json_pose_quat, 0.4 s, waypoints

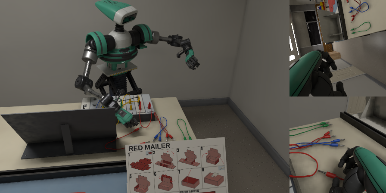R 603 -280 56, -6 49 -87, 99 11 0, 15, tips 17 26 107, 17 68 108, 6 44 74, -10 41 66, -21 39 60. L 589 266 274, 76 28 -59, -35 94 -1, 17, tips 17 -24 106, 17 -70 107, 6 -43 74, -10 -40 66, -22 -39 60. Base. Camera 1641 -987 924, -70 53 -48, 61 80 0
{"right": {"position": [0.603, -0.280, 0.056], "rotation": [0.192, -0.643, -0.721, -0.170], "gripper": 0.015, "thumb": [0.017, 0.026, 0.107], "index": [0.017, 0.068, 0.108], "middle": [0.006, 0.044, 0.074], "ring": [-0.010, 0.041, 0.066], "little": [-0.021, 0.039, 0.060]}, "left": {"position": [0.589, 0.266, 0.274], "rotation": [0.449, -0.157, 0.876, 0.077], "gripper": 0.017, "thumb": [0.017, -0.024, 0.106], "index": [0.017, -0.070, 0.107], "middle": [0.006, -0.043, 0.074], "ring": [-0.010, -0.040, 0.066], "little": [-0.022, -0.039, 0.060]}, "base": [0.000, 0.000, 0.000]}

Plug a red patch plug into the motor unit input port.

{"right": {"position": [0.610, -0.264, -0.004], "rotation": [0.220, -0.648, -0.712, -0.156], "gripper": 0.014, "thumb": [0.016, 0.026, 0.106], "index": [0.018, 0.067, 0.107]}, "left": {"middle": [0.006, -0.044, 0.075], "little": [-0.021, -0.039, 0.060]}}
